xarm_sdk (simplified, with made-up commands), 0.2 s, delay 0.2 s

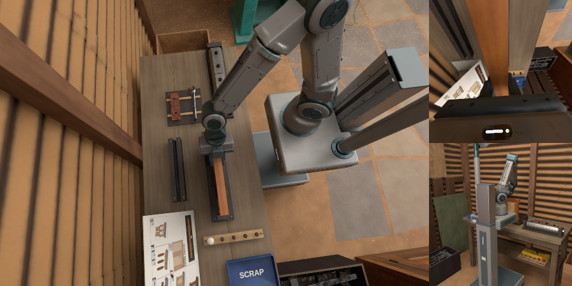R 426 152 281, 0 42 -91, -100 1 0, 28. Base. Camera 457 318 1072, -4 -29 -96, -99 13 0
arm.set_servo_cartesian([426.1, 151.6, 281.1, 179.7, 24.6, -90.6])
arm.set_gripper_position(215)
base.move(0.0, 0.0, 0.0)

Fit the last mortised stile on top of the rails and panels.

arm.set_servo_cartesian([426.3, 151.6, 273.2, 179.8, 24.7, -90.7])
arm.set_gripper_position(135)
